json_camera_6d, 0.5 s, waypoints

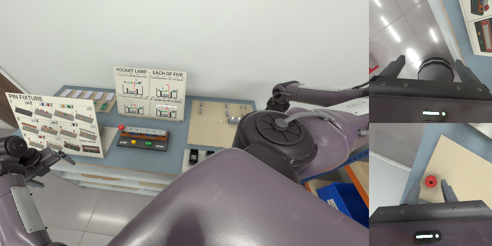R 401 50 771, 0 62 79, -92 30 -24, 46. L -517 203 572, 0 62 79, 65 -60 47, 110. Base. Head -49 52. Camera 682, 0 -62 -79
{"right": {"position": [0.401, 0.050, 0.771], "rotation": [0.388, 0.726, -0.567, -0.921, 0.305, -0.241], "gripper": 0.046}, "left": {"position": [-0.517, 0.203, 0.572], "rotation": [-0.761, -0.510, 0.402, 0.649, -0.597, 0.471], "gripper": 0.110}, "base": [0.000, 0.000, 0.000], "head": [-0.864, 0.903]}

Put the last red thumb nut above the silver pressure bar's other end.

{"right": {"position": [0.399, 0.052, 0.774], "rotation": [0.388, 0.726, -0.567, -0.921, 0.305, -0.241], "gripper": 0.046}, "left": {"position": [-0.517, 0.203, 0.572], "rotation": [-0.761, -0.510, 0.401, 0.649, -0.598, 0.471], "gripper": 0.110}, "base": [0.000, 0.000, 0.000], "head": [-0.863, 0.903]}
